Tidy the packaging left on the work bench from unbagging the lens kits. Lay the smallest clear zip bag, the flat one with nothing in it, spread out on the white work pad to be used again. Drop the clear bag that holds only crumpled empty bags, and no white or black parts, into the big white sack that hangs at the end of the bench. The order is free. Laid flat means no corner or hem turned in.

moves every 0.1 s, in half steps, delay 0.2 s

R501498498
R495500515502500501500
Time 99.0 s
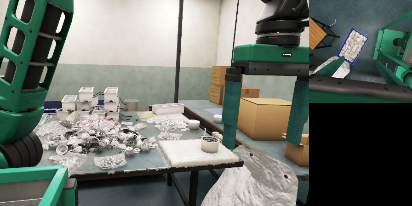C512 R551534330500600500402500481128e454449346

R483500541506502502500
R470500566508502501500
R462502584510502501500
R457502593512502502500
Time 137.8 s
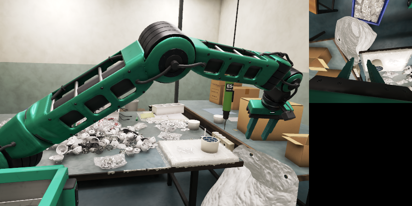C512 R603567427506587549401500512050e507491349

hold
hold
hold
hold
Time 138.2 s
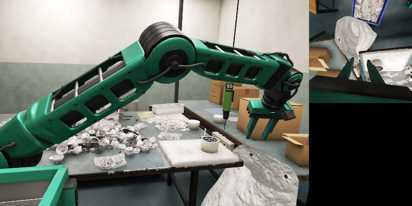C512 R603567427506587549401500512050e507492349

hold
hold
hold
hold
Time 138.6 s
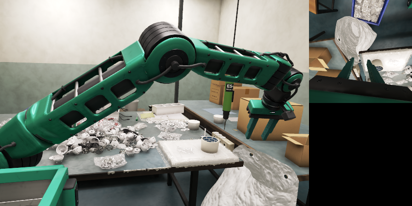C512 R603567427506587549401500512050e507492349

done
